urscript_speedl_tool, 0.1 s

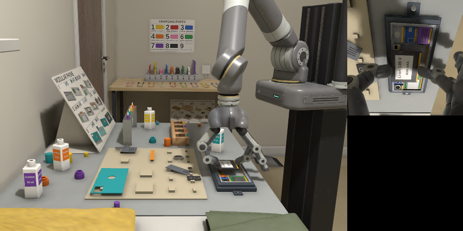R 161 363 960, 2 100 0, 100 -2 3, 47, tips 0 -36 159, 30 103 173, 0 34 162, -30 103 172. Camera 407, 0 23 97, 100 -2 0

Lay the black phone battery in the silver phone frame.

speedl(in_tool([0.015, 0.043, 0.035, 0.00, 0.00, 0.00]), a=5)
rq_move(201)
set_thumb([0.000, 0.000, 0.000])
set_index([0.000, 0.000, 0.000])
set_middle([0.000, 0.000, 0.000])
set_ring([0.000, 0.000, 0.000])
